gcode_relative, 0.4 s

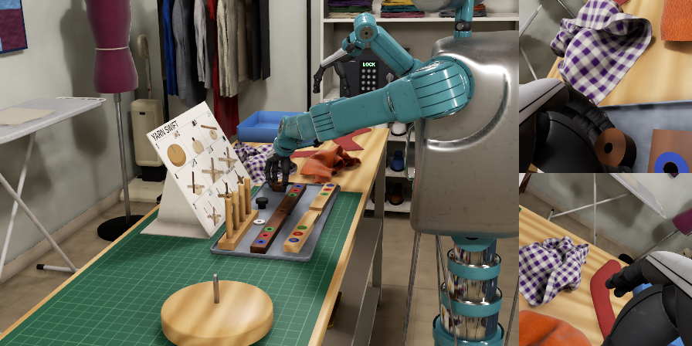R 505 -335 276, 0 0 -100, 98 -20 0, 96, tips 15 -12 123, 21 106 124, 4 106 125. L 594 -129 20, 1 0 -100, -83 55 0, 39, tips 15 -20 125, 21 -73 126, 4 -74 125. Base. Camera -201 1489 624, 45 -84 -30, -89 -46 -3

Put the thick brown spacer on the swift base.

T2 G91 G1 X0.2 Y-0.4 Z-0.8 A0.0 B0.0 C0.0 S22.0
T2 M100 (thumb) -0.1 -2.9 -0.9
T2 M100 (index) 0.0 5.5 -0.9
T2 M100 (middle) 0.0 0.0 -0.9
